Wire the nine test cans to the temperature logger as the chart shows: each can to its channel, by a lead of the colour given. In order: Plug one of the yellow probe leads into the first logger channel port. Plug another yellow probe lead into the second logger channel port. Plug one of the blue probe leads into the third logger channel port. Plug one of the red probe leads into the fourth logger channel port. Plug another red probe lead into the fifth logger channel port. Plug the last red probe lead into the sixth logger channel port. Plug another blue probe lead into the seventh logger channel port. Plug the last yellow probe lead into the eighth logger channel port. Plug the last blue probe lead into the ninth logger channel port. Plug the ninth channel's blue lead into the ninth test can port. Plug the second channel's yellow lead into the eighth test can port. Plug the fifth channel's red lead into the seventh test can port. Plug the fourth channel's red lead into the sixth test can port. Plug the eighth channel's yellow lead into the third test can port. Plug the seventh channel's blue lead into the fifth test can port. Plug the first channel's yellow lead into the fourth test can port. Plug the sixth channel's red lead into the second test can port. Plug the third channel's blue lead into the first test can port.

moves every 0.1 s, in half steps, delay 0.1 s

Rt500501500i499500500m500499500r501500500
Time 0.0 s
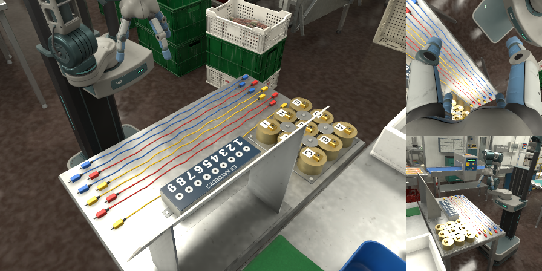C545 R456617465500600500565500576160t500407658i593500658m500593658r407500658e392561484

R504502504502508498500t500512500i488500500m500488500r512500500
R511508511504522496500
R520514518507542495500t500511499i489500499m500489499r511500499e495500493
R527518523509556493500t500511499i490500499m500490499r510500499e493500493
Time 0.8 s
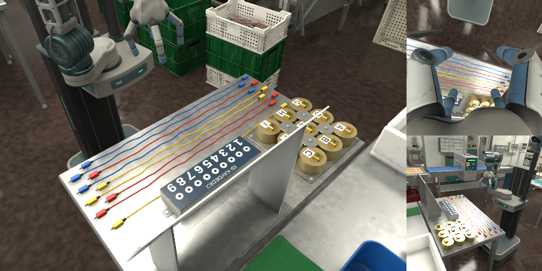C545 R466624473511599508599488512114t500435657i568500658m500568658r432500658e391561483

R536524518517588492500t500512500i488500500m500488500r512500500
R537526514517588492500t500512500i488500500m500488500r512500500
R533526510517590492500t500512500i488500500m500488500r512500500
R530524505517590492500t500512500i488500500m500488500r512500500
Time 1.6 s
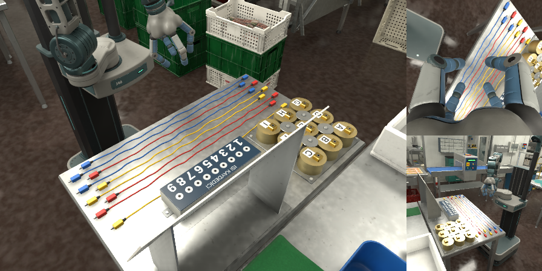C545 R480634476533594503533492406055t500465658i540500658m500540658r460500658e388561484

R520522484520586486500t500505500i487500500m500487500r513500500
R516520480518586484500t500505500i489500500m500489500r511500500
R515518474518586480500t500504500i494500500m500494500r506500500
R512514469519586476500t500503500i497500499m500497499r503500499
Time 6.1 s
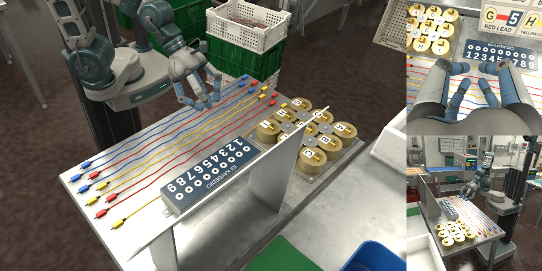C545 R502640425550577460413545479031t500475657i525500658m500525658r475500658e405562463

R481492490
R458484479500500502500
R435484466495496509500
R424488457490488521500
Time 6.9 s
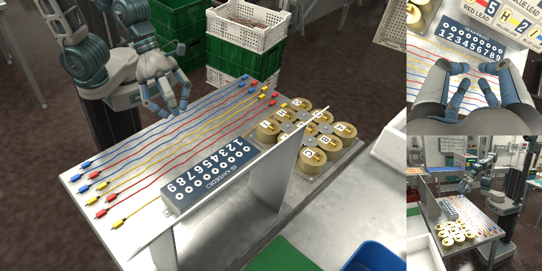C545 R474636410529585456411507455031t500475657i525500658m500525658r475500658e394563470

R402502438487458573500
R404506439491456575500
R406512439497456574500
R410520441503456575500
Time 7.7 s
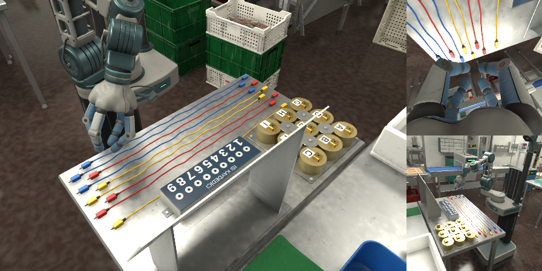C545 R434646386467585459485452413031t500475657i525500658m500525658r475500658e417561459

R459582469513478542500
R476578483507488523500
R489562493
R496546498e512516483
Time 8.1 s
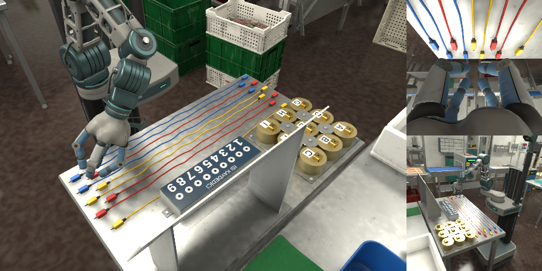C545 R428662381454580461504458409031t500475657i525500658m500525658r475500658e428565449

R500526500
hold
hold
hold
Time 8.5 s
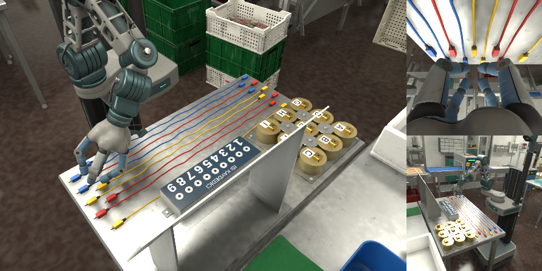C545 R428665381455580460504457410031t500475657i525500658m500525658r475500658e429567448

R502518500
R506534503500502500500
R508540503
R507536505
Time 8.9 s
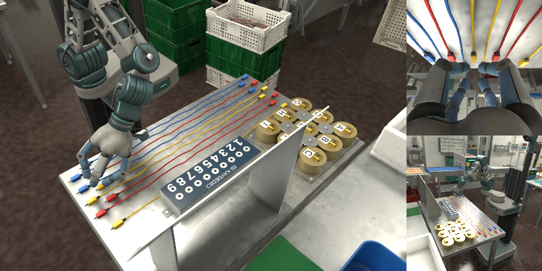C545 R428671382454580461503457410031t500475657i525500658m500525658r475500658e432569445

R504530504
R504524502
R502516500
R500510500t500506500i494500500m500494500r506500500
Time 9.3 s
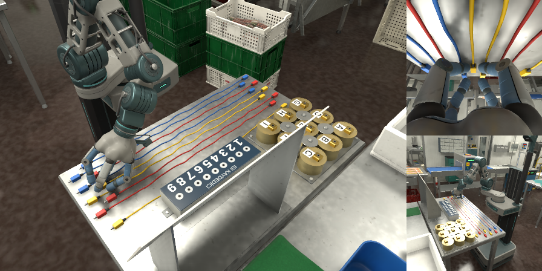C545 R429676382454580461503457410030t500476657i524500657m500525658r475500658e435571443

Rt500511501i489500501m500488500r512500500
R498508500t500508501i493500501m500491500r509500500
Rt500505498i491500497m500490496r510500496
Rt500514492i479500489m500482490r518500490
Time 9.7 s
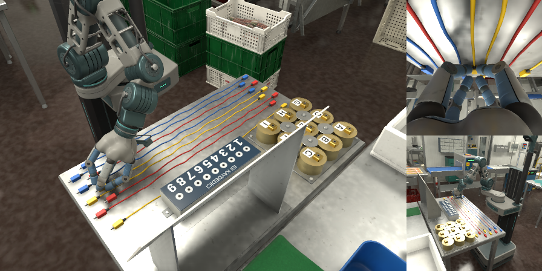C545 R430676382454580460503457410014t500482659i519500659m500515657r485500657e435571443

Rt500519490i473500485m500478487r522500487
Rt500518491m500482490r518500490
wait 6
R496504500
R496500500
R496492500
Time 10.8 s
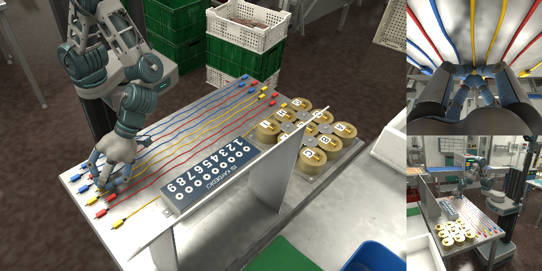C545 R429676382455580461503457410008t500482658i518500658m500509655r491500655e435571443

R496480500
R500462500t500513494i480500490m500490494r510500494
R504444502t500509497i486500494m500495498r504500498
R513428506501502494500
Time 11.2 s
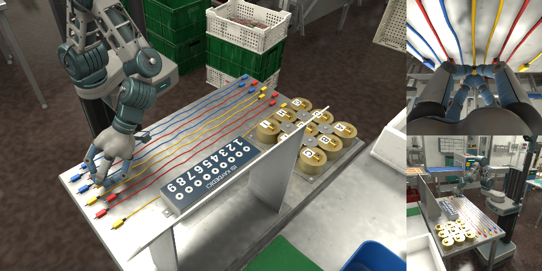C545 R429669382455580461503457410009t500482658i519500658m500510655r490500655e431568446

R523416509500504486500t500511496i484500493m500494497r506500497
R541410515500510470500t500512494i481500491m500491495r509500495
R558412521501514458500t500514493i479500489m500489493r511500493
R571424526502518450500t500515492i477500487m500487492r513500492
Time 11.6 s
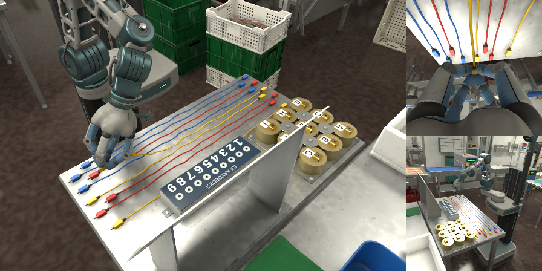C545 R438651386469588463489458410008t500482658i519500659m500510655r490500655e419562456

R585442532505520444500t500516491i475500486m500485491r515500491
R595458533509520443500t500517491i473500485m500483490r517500490
R599468536513522441500
R603480536517522440500
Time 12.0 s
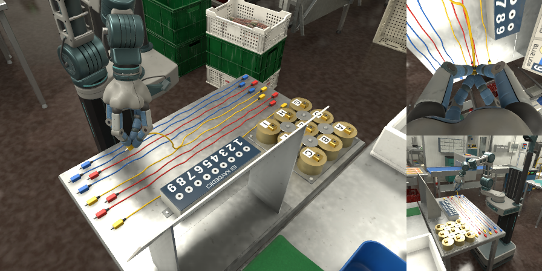C545 R458641393501595469461472412007t500483658i519500659m500509655r491500655e410561463

R604488538519522440500
R608494539523522440500
R610502541527522443500
R610510541531520445500e509504473
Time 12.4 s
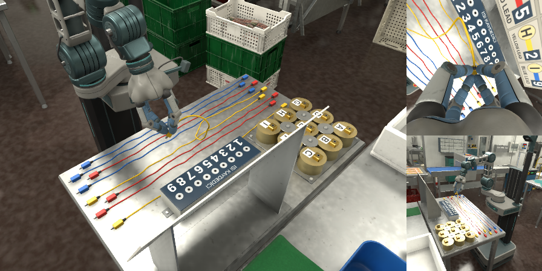C545 R481639401535591480442505419007t500483658i519500659m500509655r491500655e409561463

R612516541532516447500
R612522541532514451500
R610530539529512457500
R595538533519508472500
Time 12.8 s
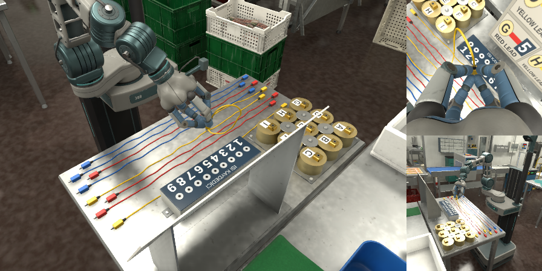C545 R505644409562578493441541430007t500483658i519500659m500509655r491500655e415562455

R573542527510504485500
R550542518i473501484
R527538511
R509524505
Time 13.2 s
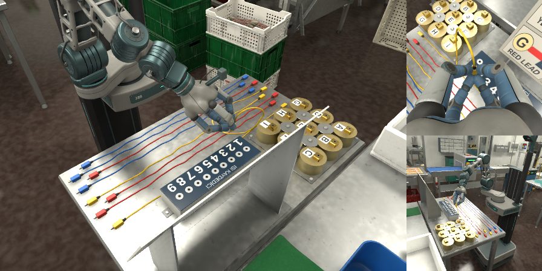C545 R517652413567574495443547433007t500483658i519500659m500509655r491500655e424564450

Rt500514493i476501487m500487492r513500492
Rt500510495i482501491m500493496r507500496
Rt500508496i485501492m500495497r505500497
R502500498i485501492
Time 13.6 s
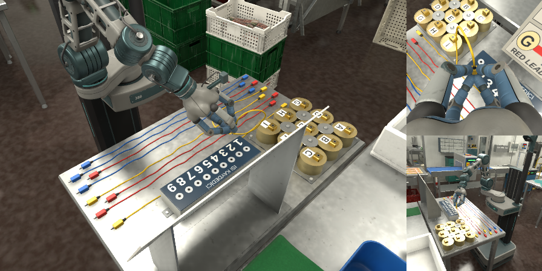C545 R517653413567574495443547433008t500482658i519500659m500510655r490500655e425565450

R515504492i484502492
R530510485500500502500i484502492
R543520479502500504500i484502492
R547524475502500504500i484502492
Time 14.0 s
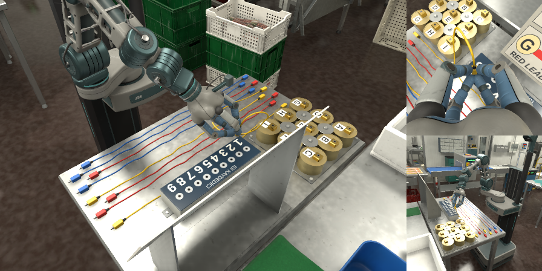C545 R522655411566575495442547433009t500482658i519500659m500510655r490500655e430566446

R537530480i484502492
R524530487500502502500i484502492
R511524493t500511496i482502491m500492496r508500496
R504516498t500509496i484502492m500494497r506500497
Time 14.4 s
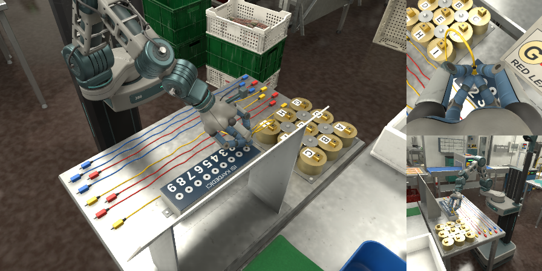C545 R528661407564576496441546434009t500482658i519500659m500510655r490500655e438569442

R498510500i484502492
R498508500i484502492
R500508500t500510495i483502491m500493496r507500496
R500508500500500504500t500511495i480502490m500491495r509500495
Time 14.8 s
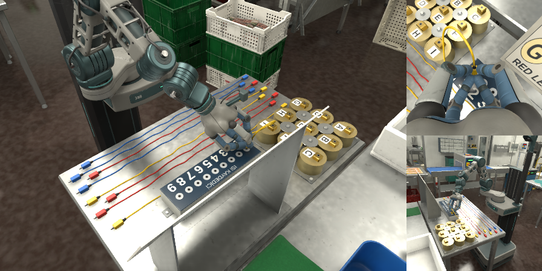C545 R528662407565576495441546434009t500482658i519500659m500510655r490500655e438570441

R496506502500500514500t500513494i478502489m500489494r511500494
R492506501503500527500t500514493i476502487m500487492r513500492
R492506499504500537500t500516492i474502486m500485491r515500491
R494506499503500541500t501517491i472502484m500483489r517500489
